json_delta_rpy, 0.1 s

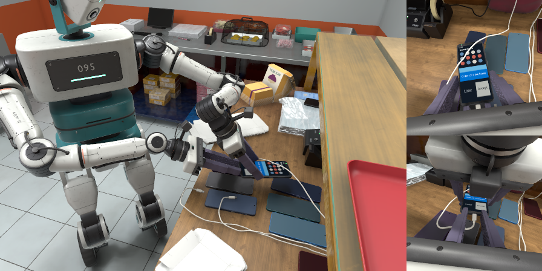R 476 341 871, 41 84 -36, 90 -44 0, 30. L 505 399 872, 26 53 -81, 90 -44 0, 73. Camera 1004 -55 1452, -72 38 -58, 46 89 1

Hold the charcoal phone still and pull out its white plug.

{"right": {"position": {"x": -0.3, "y": 0.1, "z": 0.2}, "grip": 0.00}, "left": {"grip": 0.50}}
